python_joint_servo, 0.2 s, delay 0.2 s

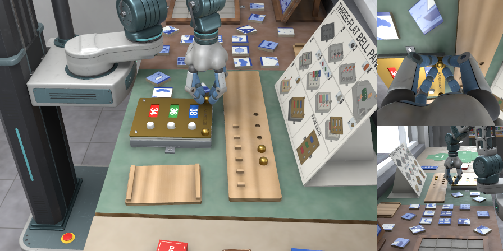R joints -15 63 1 129 0 50 -2, 413 -169 58, 1 0 -100, 69 -72 1, 23, tips 0 -21 157, 21 0 157, 0 21 157, -21 0 158. Torso joints 500. Base. Camera 457 -1209 725, -7 80 -59, 100 7 -3
arm.servo_j([-0.259, 1.093, 0.016, 2.243, -0.004, 0.876, -0.028])
arm.gripper.move(0.023)
arm.move_thumb(0.000, -0.021, 0.157)
arm.move_index(0.021, 0.000, 0.157)
arm.move_middle(0.000, 0.021, 0.157)
arm.move_ring(-0.021, 0.000, 0.158)
torso.move(0.500)
base.move(0.000, 0.000, 0.000)

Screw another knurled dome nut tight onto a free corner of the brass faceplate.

arm.servo_j([-0.205, 1.018, -0.005, 2.268, 0.001, 0.879, -0.955])
arm.gripper.move(0.024)
arm.move_ring(-0.021, 0.000, 0.157)
